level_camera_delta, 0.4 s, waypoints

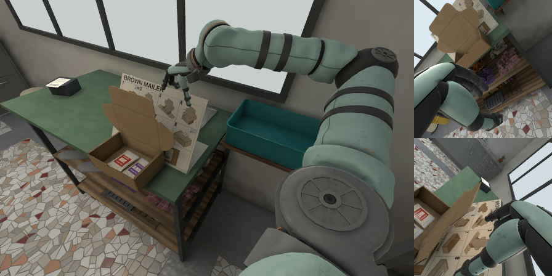R -77 253 472, -14 98 10, -80 -17 57, 61, tips 12 -11 103, 13 89 104, 5 36 62. L -384 409 -39, 3 100 9, -27 9 -96, 40, tips 13 -13 104, 18 -65 105, 3 -66 105. Base. Head -45 38. Camera 1422, 4 66 75, 100 -6 0

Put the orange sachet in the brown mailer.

R499499498500500500499t500500500i500500500m500500499 L500500498500500500501t500500500i500500500m500500500 B506458522 E501500
